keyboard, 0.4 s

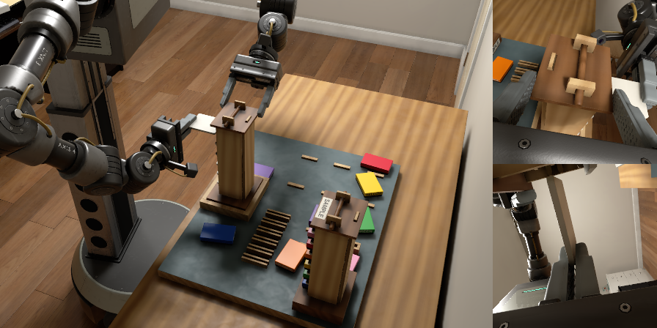R -130 709 1004, 46 0 89, 0 100 0, 4. L -9 667 1000, -34 47 -81, -92 0 39, 81. Base. Camera 1756, 0 64 77, 100 0 0

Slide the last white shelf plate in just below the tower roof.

R> d15 s6 x4 L> x10
